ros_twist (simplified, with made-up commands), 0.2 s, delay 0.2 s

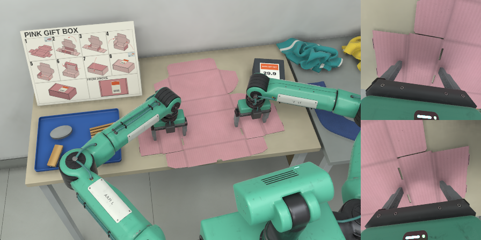R 607 -175 15, 1 0 -100, -6 -100 0, 100. L 623 138 15, 1 0 -100, -6 -100 0, 101. Base. Camera -208 282 1286, 57 -13 -81, -24 -97 -1

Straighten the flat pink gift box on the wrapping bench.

right_twist: {linear: {x: -0.012, y: 0.004, z: 0.010}, angular: {x: 0.00, y: 0.00, z: 0.00}}
right_gripper: {position: 0.100}
left_twist: {linear: {x: 0.002, y: 0.005, z: 0.009}, angular: {x: 0.00, y: 0.00, z: 0.00}}
left_gripper: {position: 0.101}
cmd_vel: {linear: {x: 0.000, y: 0.000}, angular: {z: 0.00}}
